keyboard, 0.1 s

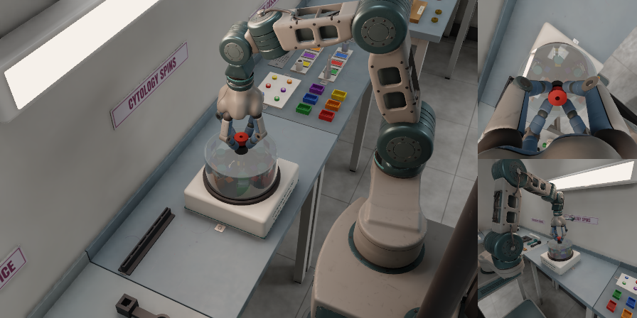R -3 845 948, 1 100 0, 78 0 -62, 32, tips 0 -26 158, 26 0 158, 0 25 158, -25 0 158. Base. Camera 1055, -1 69 72, 100 1 0

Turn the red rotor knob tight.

> a1 e6 x12 thumb 0 6 -2 index -9 0 -3 middle 0 -9 -3 ring 8 0 -4
